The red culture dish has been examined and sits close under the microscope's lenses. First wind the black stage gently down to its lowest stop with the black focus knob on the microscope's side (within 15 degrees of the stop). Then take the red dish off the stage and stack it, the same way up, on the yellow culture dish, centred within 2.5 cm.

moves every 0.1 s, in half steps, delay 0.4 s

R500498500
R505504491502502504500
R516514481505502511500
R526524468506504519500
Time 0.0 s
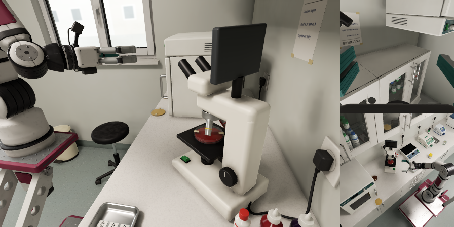C527 R466526393580508559440507580120e366456386

R536536457508506525500
R543542448511508528500
R547548442513510531500
R548552437513510531500
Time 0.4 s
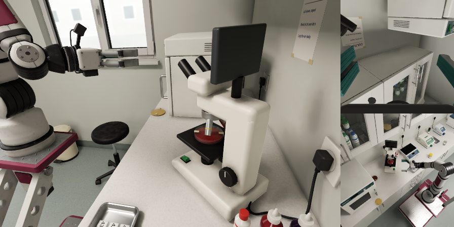C527 R468528390580511558441501581120e368456385

R548554437515512531500
R545556436518512527500
R542558435521514526496
R538562435524514522500
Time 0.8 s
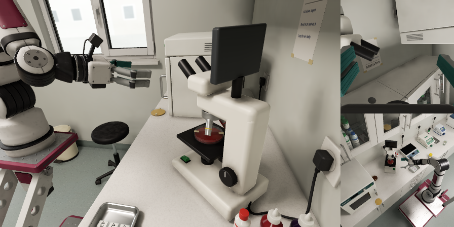C527 R478539379580524555448482583120e381458381

R532566437527514517478
R531566438529514514500
R531568440531512513476e570562434
R536568440532512510500
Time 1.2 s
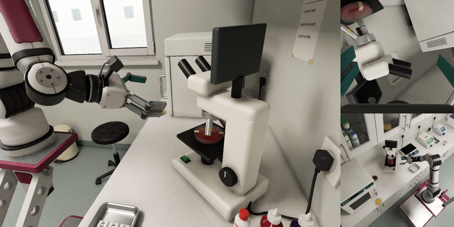C527 R488552364579532553461460583117e398464374

R538568439532512510481
R542570439532512509500
R547568440533512506494
R550566443534512503500
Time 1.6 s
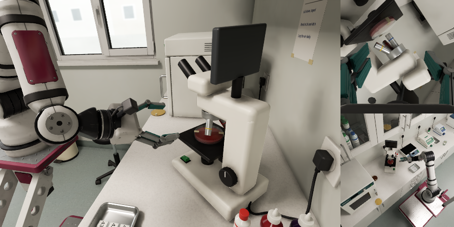C527 R495567351580529553474438574083e414476362

R553564444535512501500
R550556449532512498500
R543546458528510495500
R533532469521508493500
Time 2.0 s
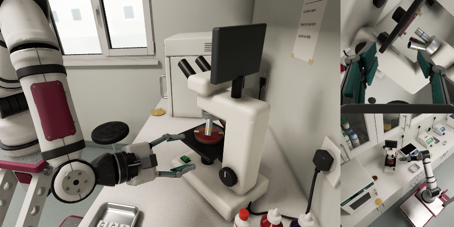C527 R504581339582522553483422560066e427494347

R522520480515506494500
R511508491509504496500
R504502498
R500496500
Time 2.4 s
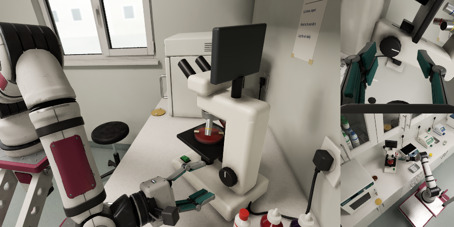C527 R516595328586508550486409538066e434514335

hold
hold
hold
hold
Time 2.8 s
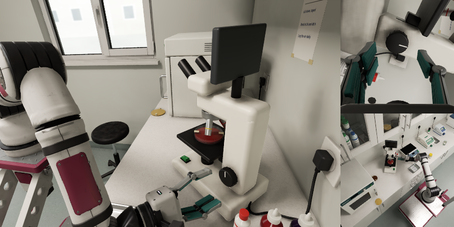C527 R519597325587503549485407533066e435522332

R498494501
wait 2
R499496503
R513498510
R529498518
R538500523
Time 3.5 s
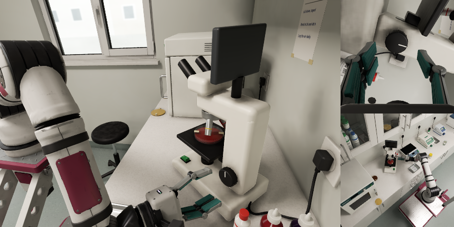C527 R519597326587503548485407533066e435521332

R538500523
R532500519
R524498516
R517498510
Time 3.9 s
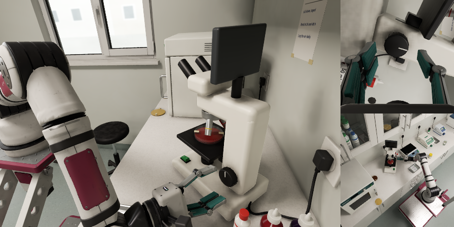C527 R522597328587503549485407533066e436522333

R514496507
R506496504
hold
R498498501500500500473
